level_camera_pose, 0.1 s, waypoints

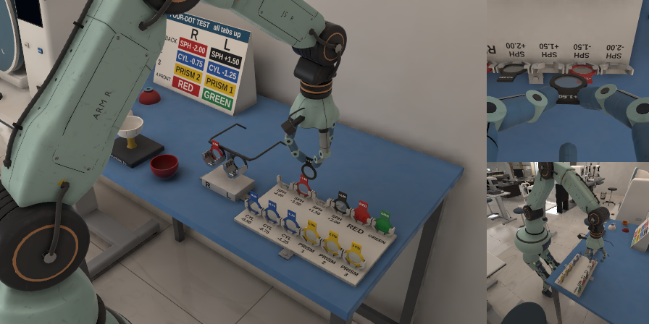R 130 567 836, 2 100 2, -36 -2 93, 44, tips 0 -18 146, 15 9 146, -47 27 147. Base. Camera 688, -1 57 82, 100 2 0
R532642459502600502464498593044t500500500i500500500m500500500 B500500500

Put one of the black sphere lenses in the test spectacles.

R511634463501600502464499593029t500505498i495494497
